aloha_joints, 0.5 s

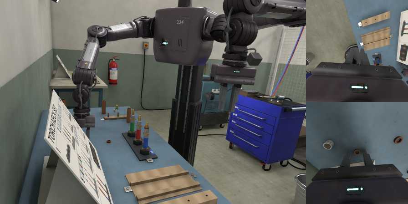R joints 77 21 -122 63 -41 5 87, 565 -144 17, 11 13 -99, -78 63 0, 36. L joints 118 71 -121 101 -84 8 -23, 450 400 286, 0 0 -100, 63 -78 0, 20. Torso joints 828. Base. Camera 1042 561 434, -79 -57 -25, -60 80 8
[2.067, 1.234, -2.106, 1.759, -1.473, 0.143, -0.404, 0.18, 1.344, 0.367, -2.136, 1.092, -0.723, 0.094, 1.514, 0.32, 0.828, 0.000, 0.000, 0.000]

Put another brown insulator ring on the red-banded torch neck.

[2.067, 1.234, -2.106, 1.758, -1.473, 0.144, -0.404, 0.18, 1.336, 0.362, -2.136, 1.083, -0.720, 0.094, 1.511, 0.00, 0.828, 0.000, 0.000, 0.000]
